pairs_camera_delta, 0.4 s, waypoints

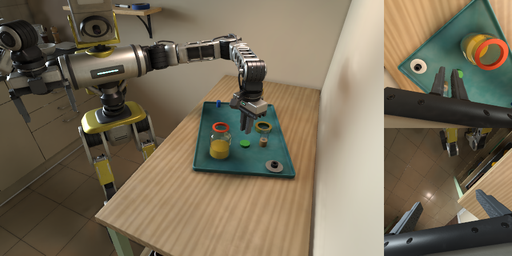R -403 -46 663, 2 82 58, 88 -28 37, 110. L 186 2 803, 2 82 58, -53 -48 70, 14. Base. Camera 616, -2 -82 -58

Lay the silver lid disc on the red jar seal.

R: position x=+0 y=+0 z=+0 | L: position x=+64 y=+40 z=-5 rotation rx=-0.5 ry=-14.7 rz=-10.6 grip=+19 | base forward=+0 left=+0 turn_left=+0.0
